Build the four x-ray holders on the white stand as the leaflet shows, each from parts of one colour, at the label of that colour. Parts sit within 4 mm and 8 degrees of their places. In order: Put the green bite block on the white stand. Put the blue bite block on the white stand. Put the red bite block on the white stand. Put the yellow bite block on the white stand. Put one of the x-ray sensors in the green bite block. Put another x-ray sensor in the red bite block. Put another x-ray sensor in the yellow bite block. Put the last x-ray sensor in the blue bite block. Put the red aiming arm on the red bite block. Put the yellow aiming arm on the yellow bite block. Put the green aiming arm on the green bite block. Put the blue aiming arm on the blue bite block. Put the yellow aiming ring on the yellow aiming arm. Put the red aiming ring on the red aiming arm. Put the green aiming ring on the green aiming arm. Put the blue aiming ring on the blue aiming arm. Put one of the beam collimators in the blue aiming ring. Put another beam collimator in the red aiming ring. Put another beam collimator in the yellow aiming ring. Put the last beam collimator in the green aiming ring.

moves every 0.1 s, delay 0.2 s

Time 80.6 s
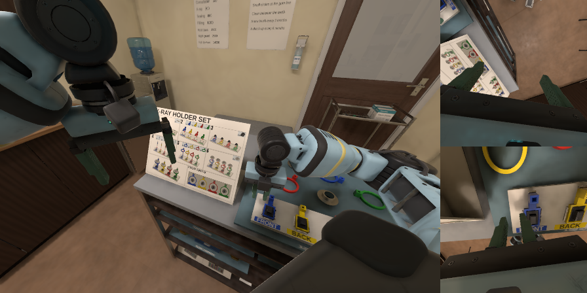C535 R533610326501600500597499474024e607568314 L461553303500600500410500456110e405532261

R528482522500501500500
R534481527500502500506
R537481530
R538483532500501500500
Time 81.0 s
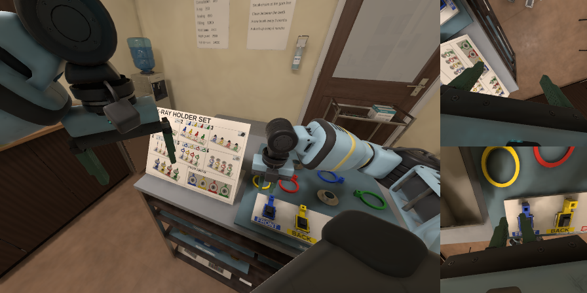C535 R542604333501600500596499473024e615562309 L461553303500600500410501456110e405532261

R538485532500502500500
R539486532500502500500
R539488532500502500500
R539489532500503500500
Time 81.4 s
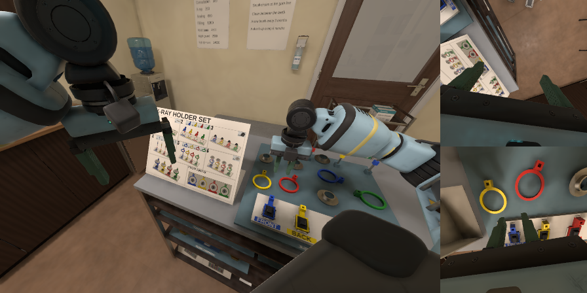C535 R559597347500600500595500470030e621557304 L461553303501600500410501456110e405532261

R540491532
R540492532501502499500
R540493533501503499500
R539494533
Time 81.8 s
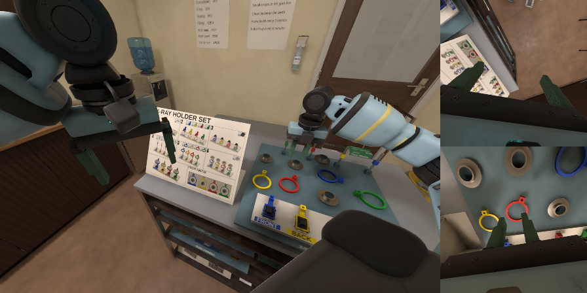C535 R577592362500600499594499467030e623555303 L461553303500600500410501456110e405532261

R539496533501502499500e491498510
R540498534501503499500e488497513
R540499534
R537504532500501500500
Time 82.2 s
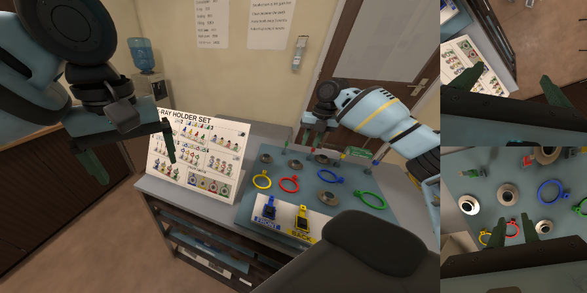C535 R595589376501600500593499464030e619555307 L461553303500600500410500456110e405532261

R527515523
R515525514501501499500
R506526507
R502521502
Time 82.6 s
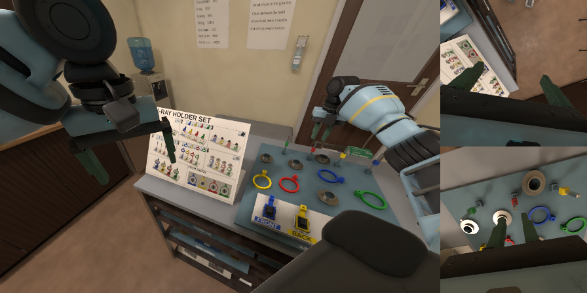C535 R610593387500600499592500462030e612555313 L462553302500600500410500456110e406532261

R500511501
R499503501
hold
hold
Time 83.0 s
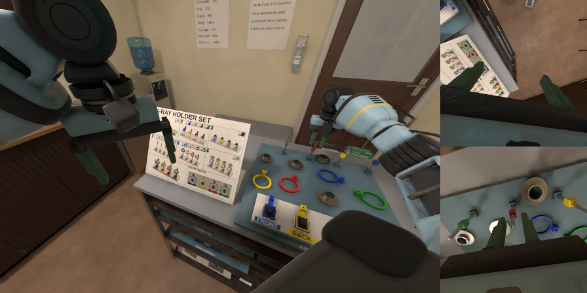C535 R611600388501600500592499462030e612557313 L462552302500600500410500456110e405532261

R500505500
R500510499500501500500
R500514499
R500515500
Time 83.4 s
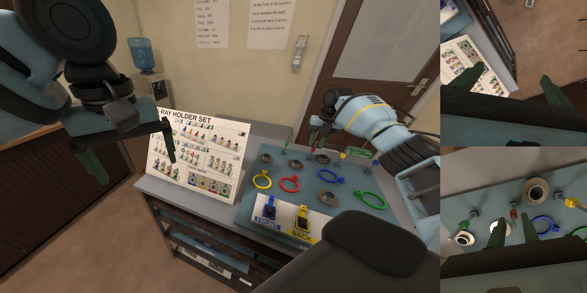C535 R611602388501600500592499461030e612558312 L462553302500600500410500456110e405532261

R500513501
R500510500
R500505500
R500502500
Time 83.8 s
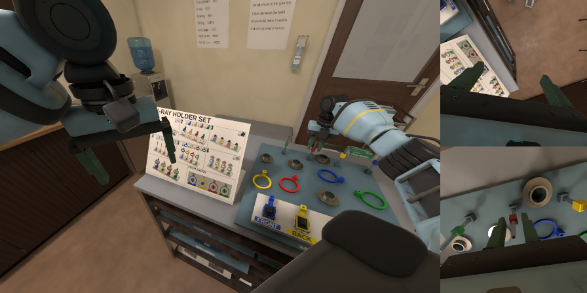C535 R611608388501600500592499461030e612560312 L462553302500600500410500456110e405532261

hold
hold
R500500500500500499478
hold
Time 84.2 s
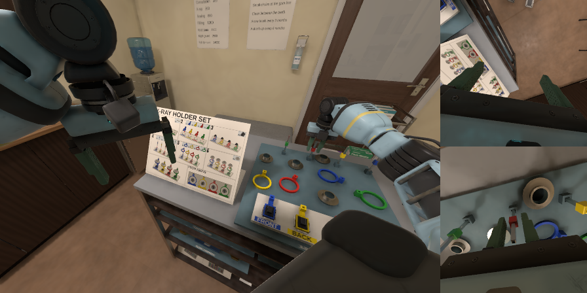C535 R611609388501600500592499461030e612560312 L462553302500600500410500456110e405532261

R500500500500500500500
hold
hold
R500500500500500500494
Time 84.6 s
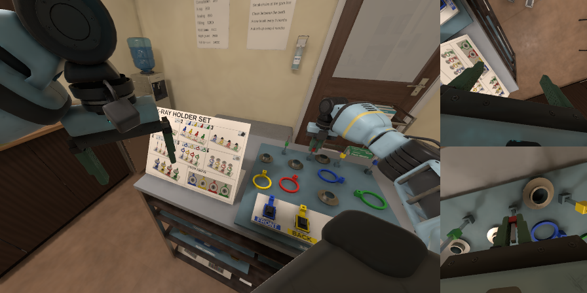C535 R611609388502600500592498461013e612560312 L462553302500600500410500456110e405532261

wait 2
R500487500
R499474497
R496470482
R492475466
R490482455
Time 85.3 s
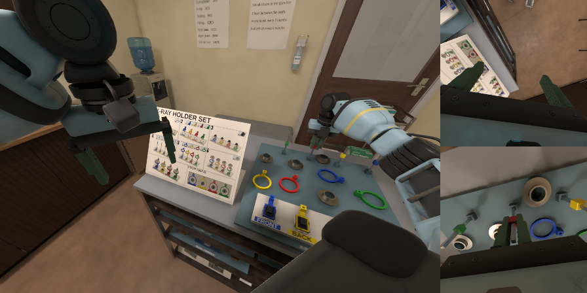C535 R610602387501600500592499461013e616557309 L462553302500600500410500456110e406532261

R489488449
R488492447
R487494446
R487496445
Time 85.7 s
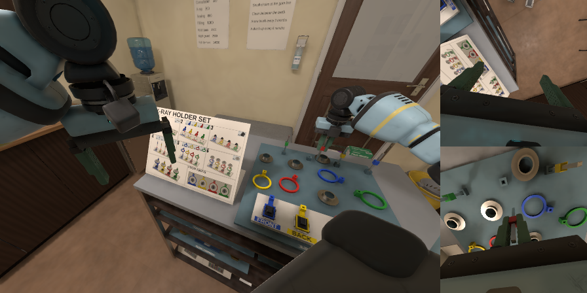C535 R605594367502600501592498461013e631549292 L462553302501600500410500456110e405532261

R487497445e517474460
R488499445
R488500446
R487501446499500501500
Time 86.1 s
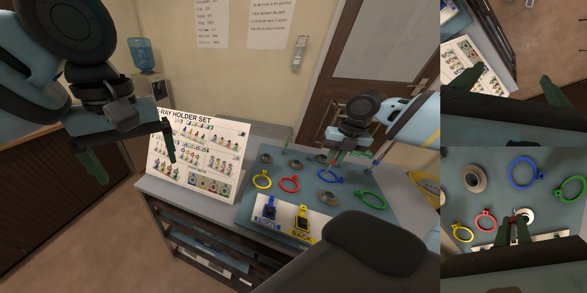C535 R600593343502600501592499461013e639537274 L461553303501600500410501456110e405532261

R487502447
R489504451
R491506458e502491469
R493509470
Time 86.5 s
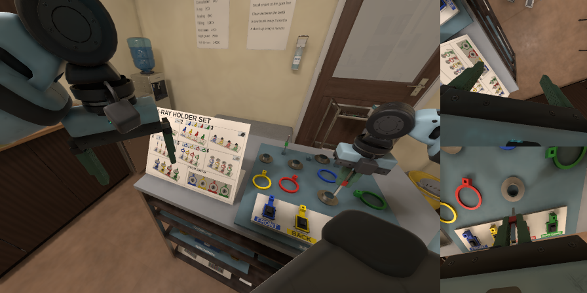C535 R594594320501600501592499461013e641529258 L461553303501600500410500456110e405532261

R496511483
R499507493
R500502498
hold
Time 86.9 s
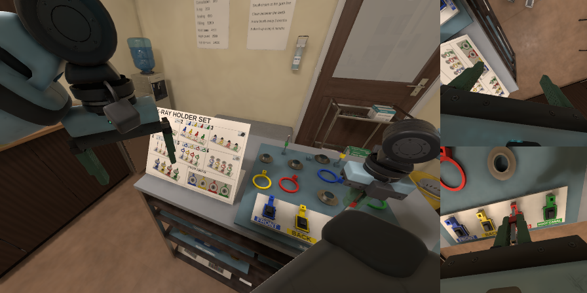C535 R591597309500600500592500461013e641527252 L461553303501600500410500456110e405532261

hold
R500501501500499500500
R499503501
R499505501500499500500
R500505500
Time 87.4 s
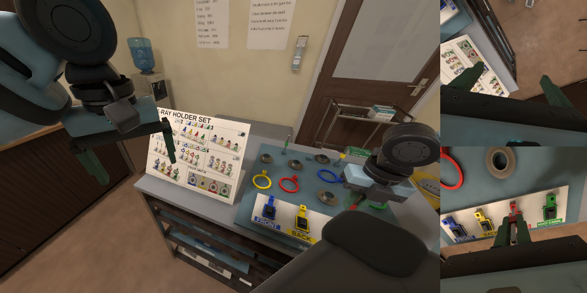C535 R591598309500600500592500462013e641527252 L461553303500600500410500456110e405532261

R500504500
R500504500
R500505500
R500505500
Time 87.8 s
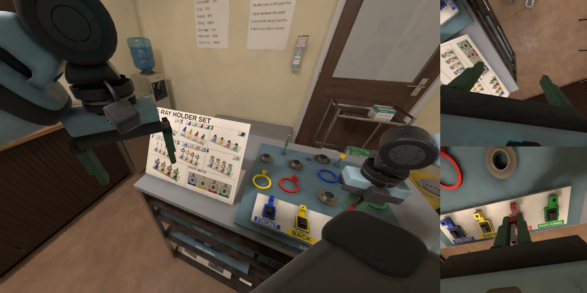C535 R591600309500600500593500462013e641527253 L461553303500600500410500456110e405532261

R500505500
R501505500
R501504500
R500504501
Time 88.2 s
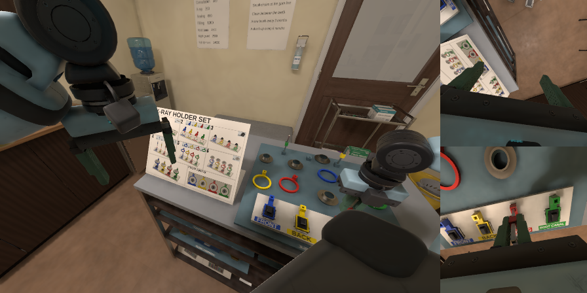C535 R591603309500600500593500462013e641527253 L461553303500600500410500456110e405532261

R500505501
R500505501
R500504500
hold
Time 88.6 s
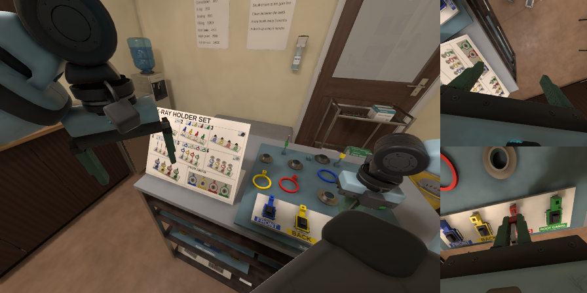C535 R591605309500600499593500462013e641528254 L461553303500600500410500456110e405532261

hold
R500500500
hold
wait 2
R500500500500500500511
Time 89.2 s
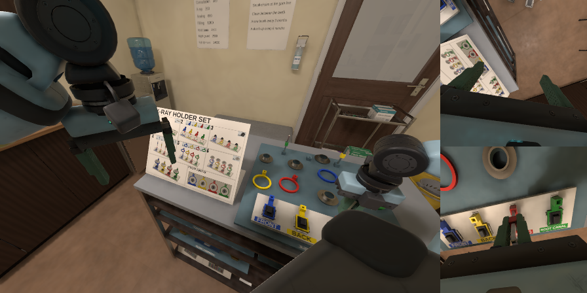C535 R591605309500600500593500462013e641527254 L461553303500600500410500456110e405532261

hold
hold
hold
hold
R500491500
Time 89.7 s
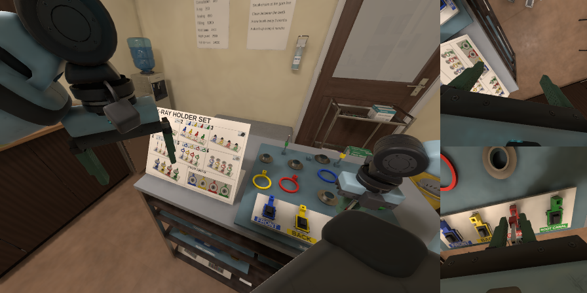C535 R591605309500600500593500462024e641527254 L461553303500600500410500456110e405532261

R500479500
R500465500
R501456501500501501506
R509463513500507501500
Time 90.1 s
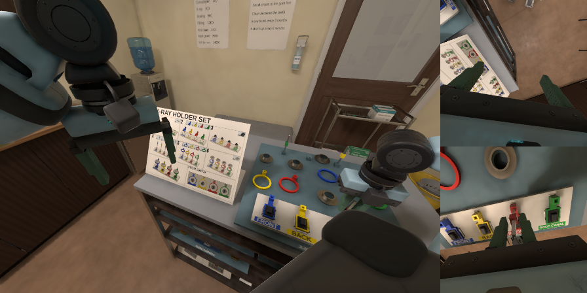C535 R591598309500600500593500462024e641526251 L461553303500600500410500456110e405532261

R520477529500515500500e500503512
R526489540499522500500
R528495544500526500500
R529498544500529500500
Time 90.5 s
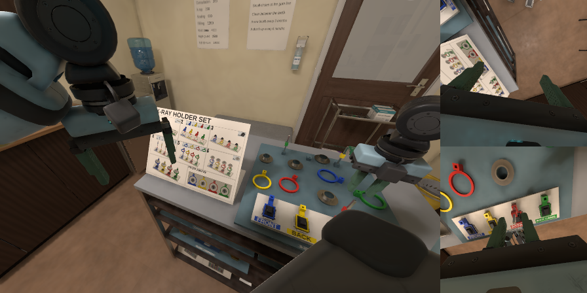C535 R597584318500600500585500448030e641527255 L461553303500600500410501456110e405532261

R529499543500531499500
R529501543500532499500
R529502543500533499500
R529503543501533499500
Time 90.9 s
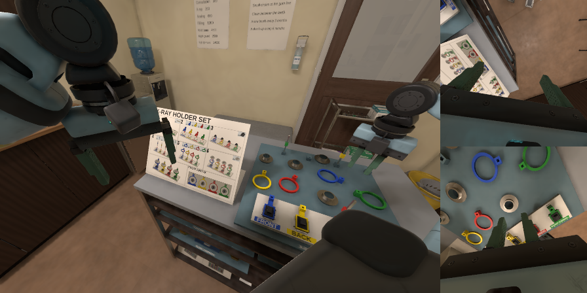C535 R610583337500600500554500416030e639529267 L461553303500600500410500456110e405532261

R530504544501533499500
R530505544501532499500
R529507544500531499500
R528510542500527499500
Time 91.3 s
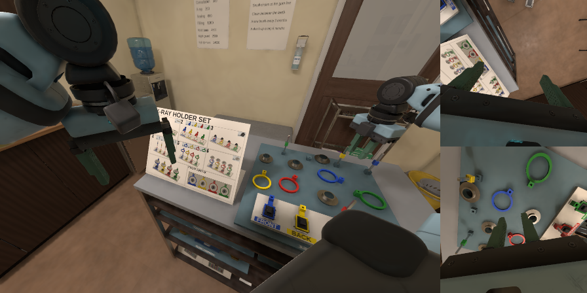C535 R623584356500600500507500400030e636539282 L461553303500600500410501456110e405532261

R527513539501523499500
R521519531500518499500
R512527519500511499500
R506529510501506499500
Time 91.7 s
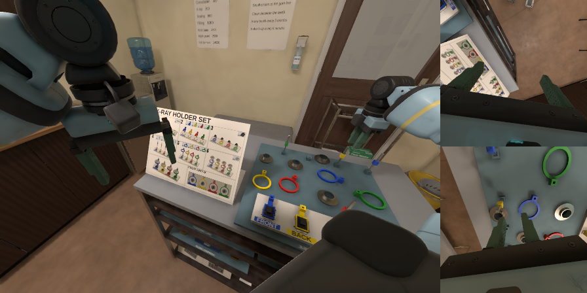C535 R635589373500600500468500405030e624555301 L461553303500600500410500456110e405532261

R503525504
R501516501500500499500
R500507500
hold
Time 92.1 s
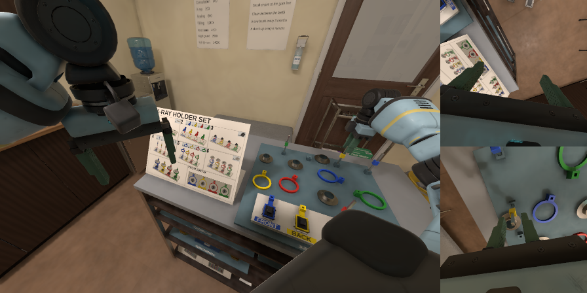C535 R638600376500600500461500408030e623558302 L461553303500600500410500456110e405532261

hold
hold
R500504501
R500509502e500499500
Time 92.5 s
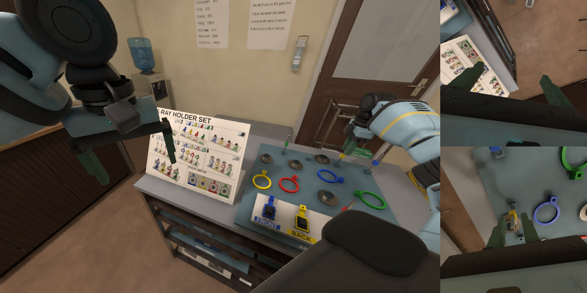C535 R638601376501600500461500408030e623558302 L461553303500600500410500456110e405532261

R500514502
R500514501
R500512500
R500509500
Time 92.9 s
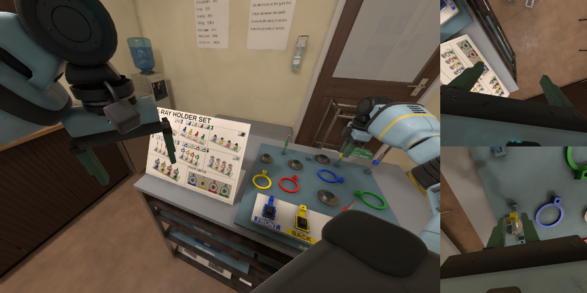C535 R638606377501600499461500408030e623558302 L461553303500600500410500456110e405532261

R500505500
hold
R500501500
R500500500500501500478
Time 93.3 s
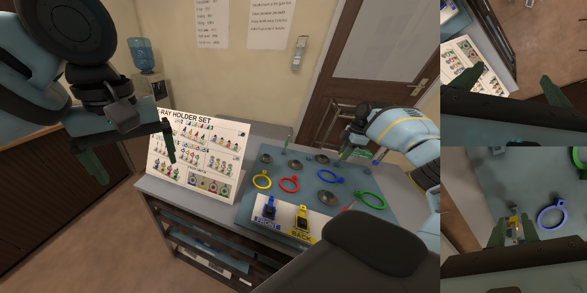C535 R638609377501600500461500408030e623559302 L461553303500600500410500456110e405532261

R500500500
hold
hold
hold
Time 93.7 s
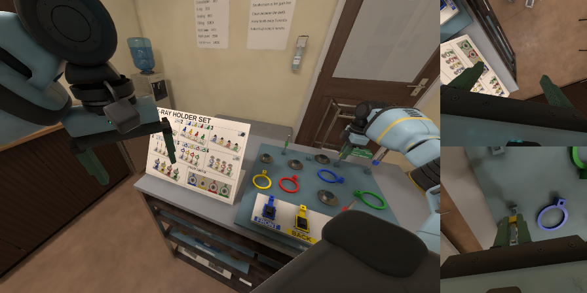C535 R638609377501600500461500408013e623559302 L461553303500600500410500456110e405532261

R500500500500500500494
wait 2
R500488500
R498475498
R486471488
R474475478
R466481470500499500500
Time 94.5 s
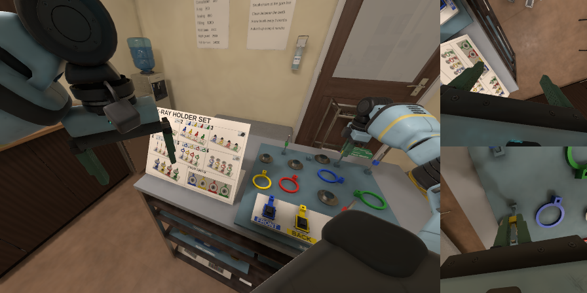C535 R637602376501600500461500408013e626556299 L461553303500600500410500456110e405532261

R461488467
R459492465
R459495465e510472475
R459496464
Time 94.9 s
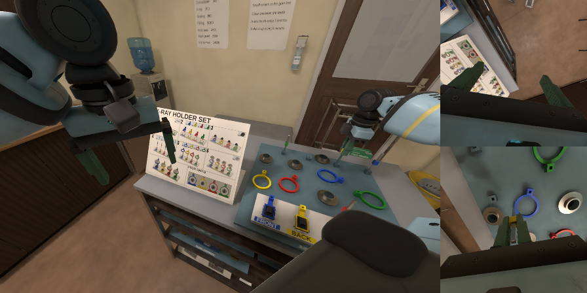C535 R621595363502600501461501408013e634541286 L461553303500600500410500456110e405532261

R459497464
R459498464
R459499465
R459499466
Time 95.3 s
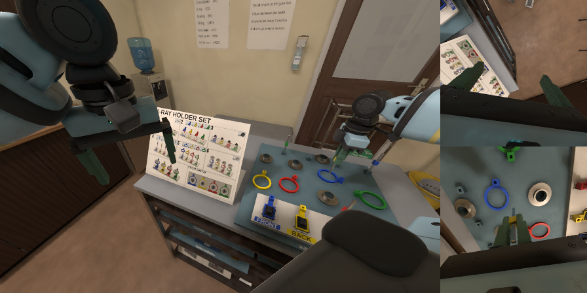C535 R603593348501600501461501408013e636532278 L461553303500600500410500456110e405532261

R459500466
R460502466
R461503466
R464504469
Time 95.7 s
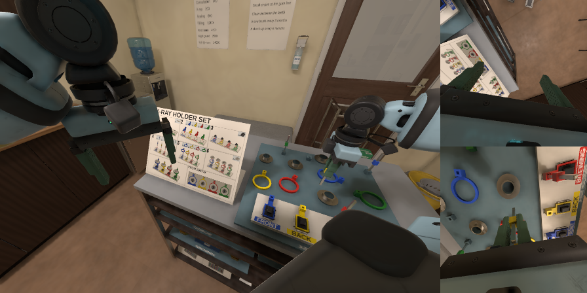C535 R585593333501600501461501408013e637530276 L461553303500600500410500456110e405532261

R469506474
R479509483
R489510491
R495507496
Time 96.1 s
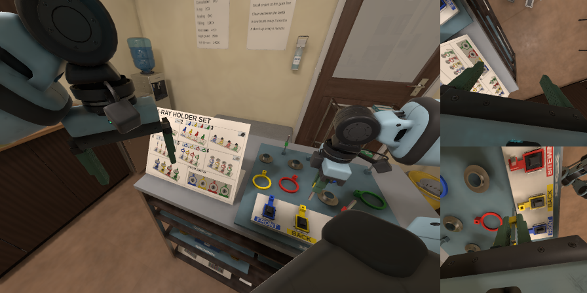C535 R570595320500600500461501408013e636534280 L461553303500600500410500456110e405532261

hold
hold
hold
R500501500
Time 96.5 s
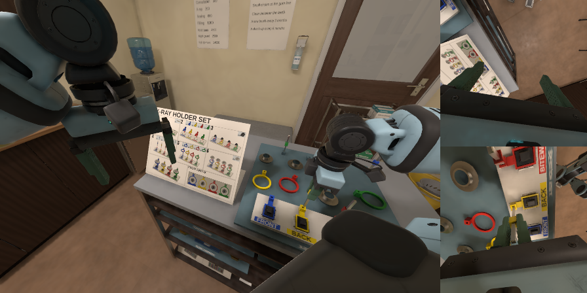C535 R568598319500600500461500408013e635535281 L461553303500600500410500456110e405532261

R500503500
R500504500
R500504501
R500504501
R500505500
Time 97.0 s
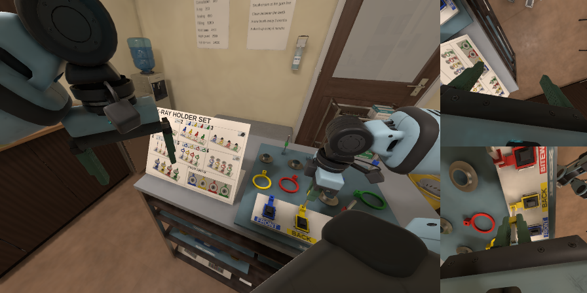C535 R569599319500600500461500408013e635535281 L461553303500600500410500456110e405532261

R500505500
R500505500
R500504500
R500504500
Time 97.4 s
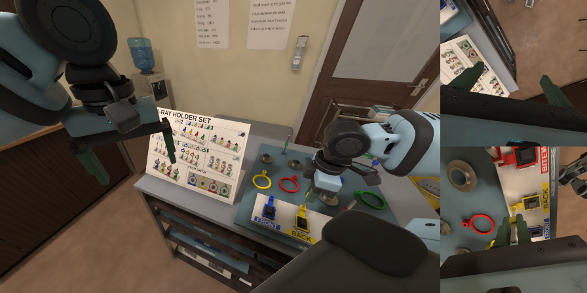C535 R569601319500600500461500408013e635535282 L461553303500600500410500456110e405532261

R500505500
R500505500
R500504500
R500504500
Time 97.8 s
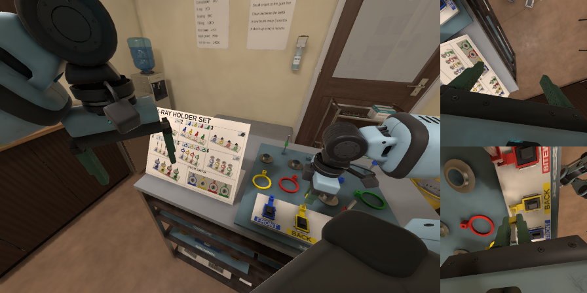C535 R568604319500600500461500408013e635536282 L461553303500600500410500456110e405532261

R500504500
hold
hold
R500500500
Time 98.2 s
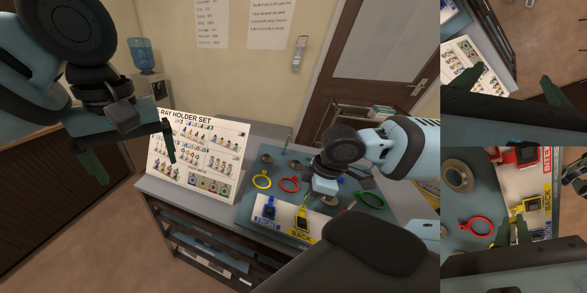C535 R568605319500600500461500408013e635536282 L461553303500600500410500456110e405532261

hold
hold
hold
R500500500500500500511
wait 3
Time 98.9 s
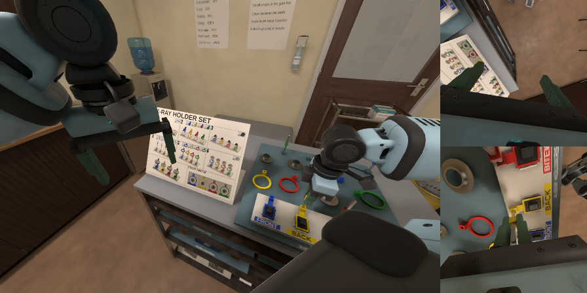C535 R568605319500600500461500408024e635536282 L461553303500600500410500456110e405532261

R500495500
R500484500
R501470500
R501458501
